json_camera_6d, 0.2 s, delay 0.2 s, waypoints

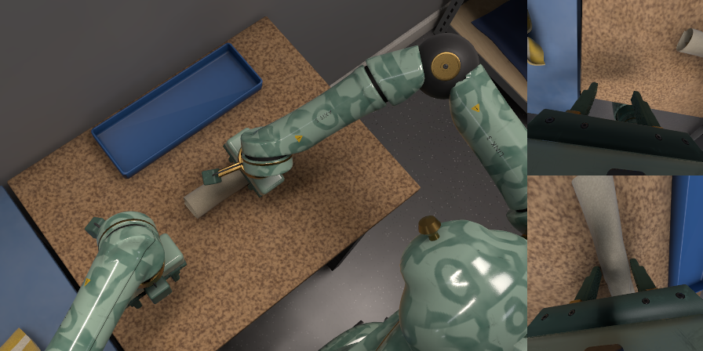R -36 -8 1183, -20 14 97, -58 -82 0, 52. L -172 176 997, -1 40 91, 79 -56 25, 61. Base. Camera 1138, 6 -35 -94
{"right": {"position": [-0.036, -0.008, 1.183], "rotation": [-0.793, 0.558, -0.244, -0.576, -0.817, 0.004], "gripper": 0.052}, "left": {"position": [-0.172, 0.176, 0.997], "rotation": [-0.611, -0.727, 0.314, 0.792, -0.556, 0.254], "gripper": 0.061}, "base": [0.000, 0.000, 0.000]}

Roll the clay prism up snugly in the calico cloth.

{"right": {"position": [-0.035, -0.005, 1.183], "rotation": [-0.794, 0.553, -0.255, -0.526, -0.833, -0.170], "gripper": 0.030}, "left": {"position": [-0.172, 0.176, 0.997], "rotation": [-0.610, -0.721, 0.328, 0.792, -0.552, 0.259], "gripper": 0.061}, "base": [0.000, 0.000, 0.000]}
